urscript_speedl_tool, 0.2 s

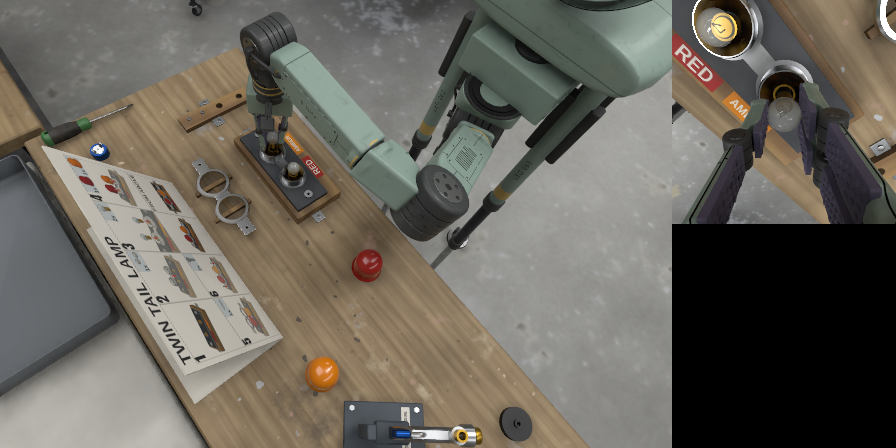R -48 749 548, 0 100 0, -100 0 3, 23. Camera 1714, 10 90 42, 99 -11 0

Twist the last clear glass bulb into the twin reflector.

speedl(in_tool([0.001, 0.000, 0.021, -0.02, 0.00, 0.00]), a=5)
rq_move(228)
